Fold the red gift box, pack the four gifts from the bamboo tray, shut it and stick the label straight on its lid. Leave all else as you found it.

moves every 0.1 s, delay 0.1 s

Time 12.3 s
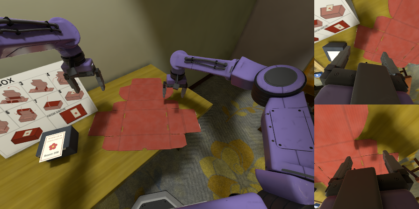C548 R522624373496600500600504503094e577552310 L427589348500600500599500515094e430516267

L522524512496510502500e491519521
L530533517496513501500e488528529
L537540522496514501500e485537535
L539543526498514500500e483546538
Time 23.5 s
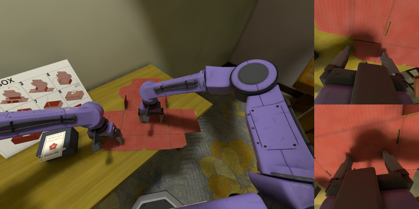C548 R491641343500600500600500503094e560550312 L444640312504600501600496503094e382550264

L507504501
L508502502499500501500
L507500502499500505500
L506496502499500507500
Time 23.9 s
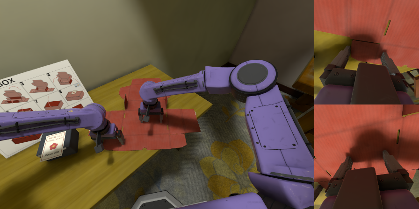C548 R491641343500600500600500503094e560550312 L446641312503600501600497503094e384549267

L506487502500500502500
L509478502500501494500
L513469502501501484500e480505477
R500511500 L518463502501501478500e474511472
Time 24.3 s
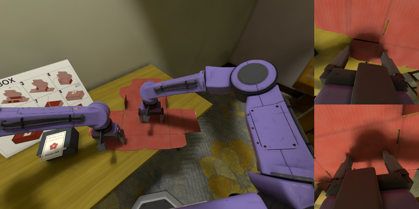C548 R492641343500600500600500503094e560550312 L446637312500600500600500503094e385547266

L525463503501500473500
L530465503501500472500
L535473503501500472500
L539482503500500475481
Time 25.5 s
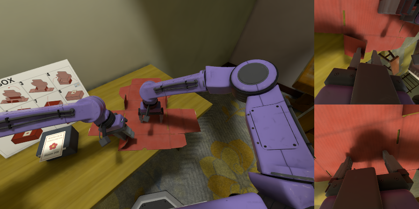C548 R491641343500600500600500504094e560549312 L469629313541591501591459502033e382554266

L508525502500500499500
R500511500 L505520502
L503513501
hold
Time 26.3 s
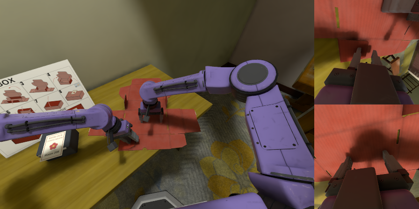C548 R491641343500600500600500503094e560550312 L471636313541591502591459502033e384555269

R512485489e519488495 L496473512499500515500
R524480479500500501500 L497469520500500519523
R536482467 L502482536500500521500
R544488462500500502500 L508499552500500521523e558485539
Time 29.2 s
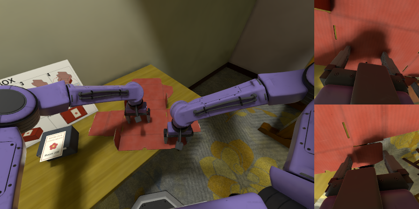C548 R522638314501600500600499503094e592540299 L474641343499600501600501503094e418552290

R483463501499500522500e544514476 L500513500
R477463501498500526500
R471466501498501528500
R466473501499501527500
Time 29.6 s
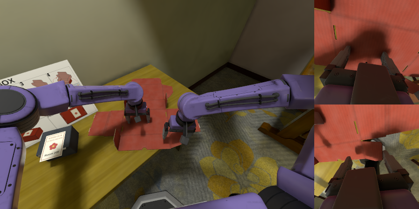C548 R518627314480598500598520504094e603543292 L474641343499600501600501503094e417553291

R462481501499501525481
R462495501499501519500
R463509501499500514460
R466522501498500509475
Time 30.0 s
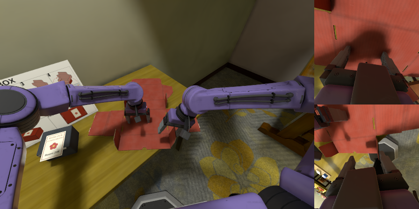C548 R508620314462593499593538503049e606545292 L474641344499600501600500503094e418553291

R471527502499500506484e481507521
R478535502e479509522
R482532503e481508519 L500513500
R485533501e480509518
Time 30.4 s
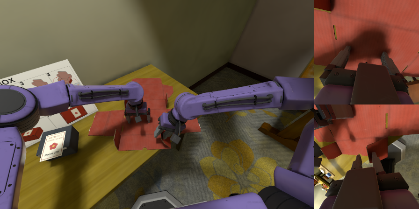C548 R500628313458591498591542502033e599547297 L474641343499600501600501503094e418552290

R488535501e482509517
R492531501e484510514
R496522501
R500505496
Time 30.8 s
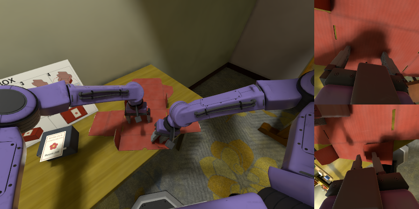C548 R498637313458591499591542503033e595549302 L474641343499600501600501503094e419552291

R502493490
R502491479497499499500
R502492469494498498497 L500513500
R503495461491496495500e499493498
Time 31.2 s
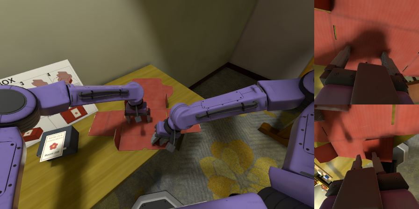C548 R498635308458591497591542503030e595547300 L474641343499600501600501503094e419552291

R507498458490496492491e496494500
R516500468492497487500e494490499
R525501482495498483489
R531502494498499479500
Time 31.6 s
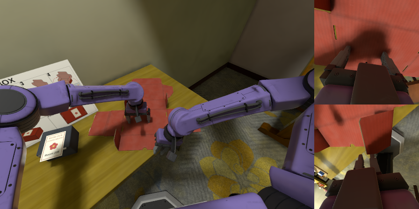C548 R502634297468594489595532503010e594544300 L474641343499600501600501503094e419552290

R535502502500500477490
R536502505501500476500
R535501506501500477500
R526501505501500483500
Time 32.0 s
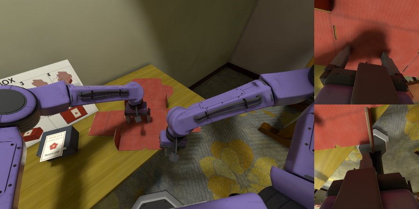C548 R512634297491599489600509503000e589537298 L474641343499600501600501503094e419552291

Re492492499
hold
hold
R501501502
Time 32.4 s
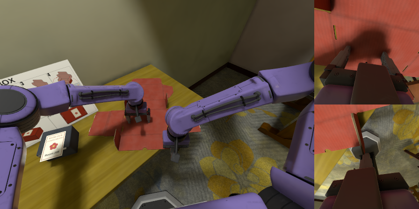C548 R516634297500599490600500503000e587535298 L474641343499600501600501503094e419552290

hold
R500501503
R499501509
R498501515499499500500
R497500516
R498499514
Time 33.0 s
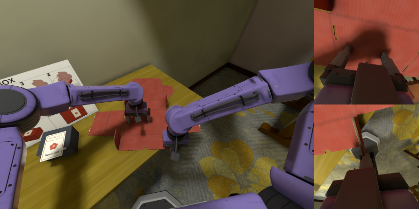C548 R516634300500599490600500503000e587536298 L474641343499600501600501503094e419552290

R498495511
R499491510
R499487511
R499484513e505498496
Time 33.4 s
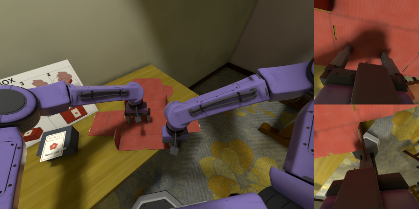C548 R516633302500599489600500504000e587535298 L474641343499600501600501503094e419552290

R499482517e505498495
R499480520e504498496
R498480525e502497496
R498480530501500500500e500497498
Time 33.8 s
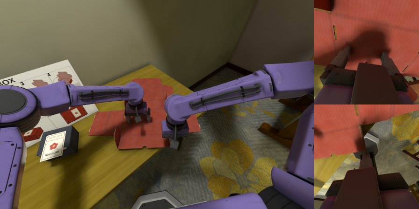C548 R515627306500599488600500504000e589534297 L474641343499600501600501503094e419553291

R498483535e498499500
R498486539e496501503
R498492541e493503506
R498497542e491506508
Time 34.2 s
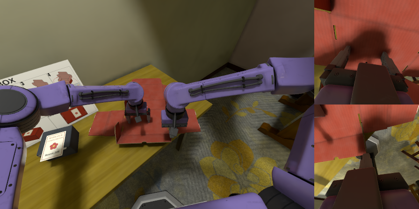C548 R515621315500599489600500504000e588534297 L474641343499600501600501503094e419553291

R498503541e490508510
R498508539e490510512
R498512535e490511512
R498514530
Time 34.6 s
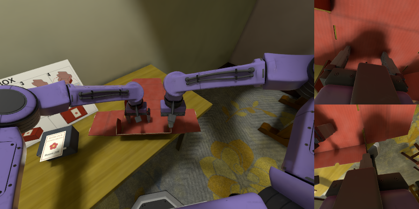C548 R514620326500599489600500504000e585536300 L474641343499600501600501503094e419552291

R499512522
hold
hold
hold
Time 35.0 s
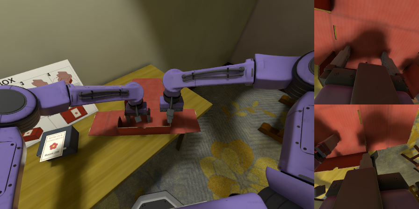C548 R514623332500599489600500504000e583538302 L474641343499600501600501503094e419552290

hold
R500494510
R500486519
R499482537502500500500
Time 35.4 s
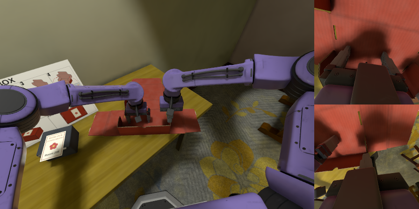C548 R514622333500599490600500504000e583538302 L474641343499600501600501503094e419552291

R498485552504500500500e486504508
R497492566506500500500e481511513
R498498573508500500500e477516516
R498501577509500500500e473519517
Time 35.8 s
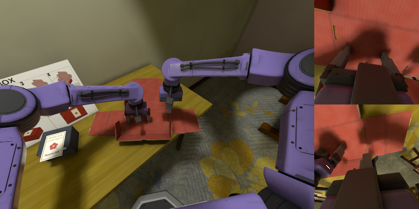C548 R513617347500600493600500504000e578540305 L474641343499600501600501503094e419552290

R498503579509500500500e470522517
R498504579510500501500e466525519
R498505578510500501500e464527517
R498510571509500500500e463531515
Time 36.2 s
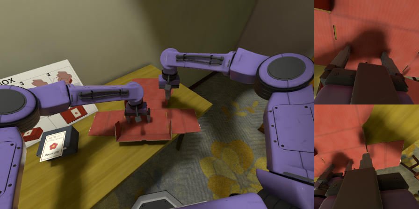C548 R513617370500600502600500504000e568547310 L474641343499600501600501503094e419552290

R499517561508500500500
R499530542
R499541525
R499544512
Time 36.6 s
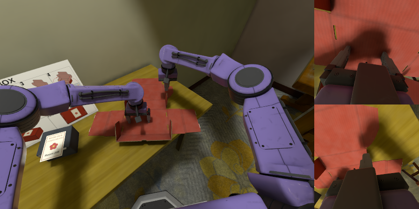C548 R513623387500600509600500504000e558557314 L474641343499600501600501503094e419552290

R500540506
R500528503
hold
hold
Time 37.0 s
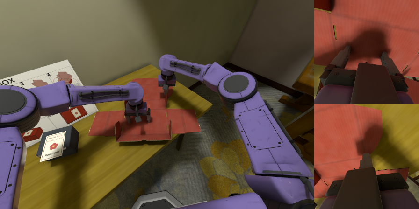C548 R513633389500599510600500504000e557561315 L474641343499600501600501503094e419552290

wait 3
R499502502
hold
R500502498
R500502495
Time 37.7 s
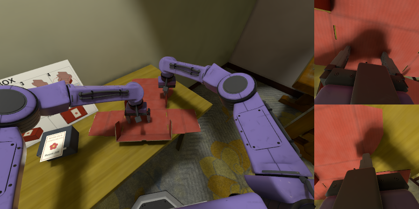C548 R512634388500599510600500504000e557561315 L474641343499600501600501503094e419552290

R501502494500501500500
R500502495
R500500496
R500498497
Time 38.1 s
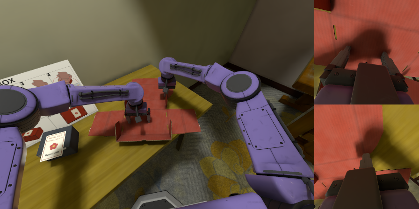C548 R512634387500599511600500503000e560559314 L474641343499600501600501503094e419552290

R500496496
R500494495
R500493494
R500491492e508493498
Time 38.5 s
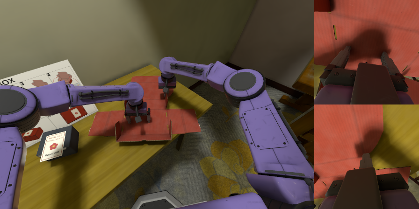C548 R513632385500599511600500503000e561557314 L474641343499600501600501503094e419552290

R499490491
R499490490
R499489488
R499489486
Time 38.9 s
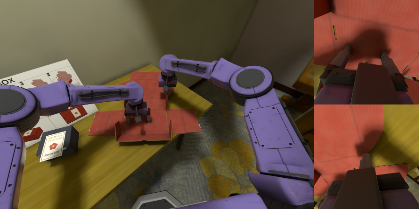C548 R513628383500599512600500503000e563553313 L474641343499600501600501503094e418552290

R500489482
R500489480
R500490477
R500491474
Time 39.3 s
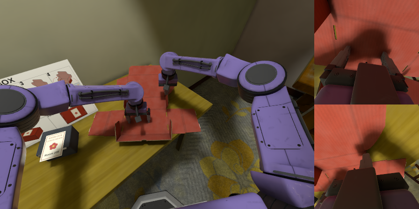C548 R513623379500599512600500503000e567548311 L474641343499600501600501503094e418552290

R500493472e517486492
R500496470
R500500469
R500503468
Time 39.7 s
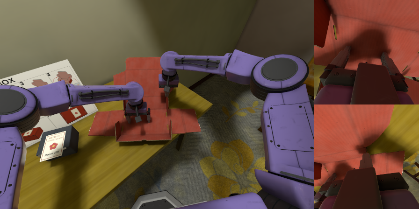C548 R513619371499599512600500503000e572544308 L474641343499600501600501503094e419552290

R500507468
R500510470
R500512473
R501514476e510498496
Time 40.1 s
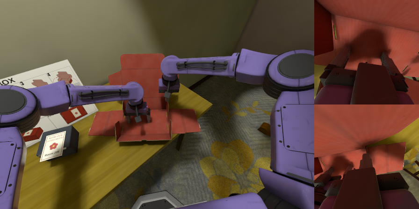C548 R513620361500599512600500503000e576540305 L474641343499600501600501503094e419552291

R500514482
R500512488
R500509494
hold
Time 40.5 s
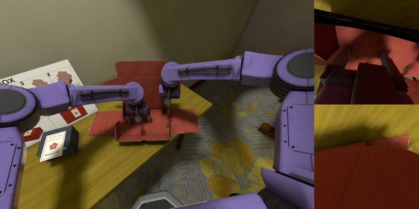C548 R513623356500599512600500503000e578540305 L474641343499600501600501503094e418552290

hold
hold
L499501498501500500492
L497488497504500500479e490489493
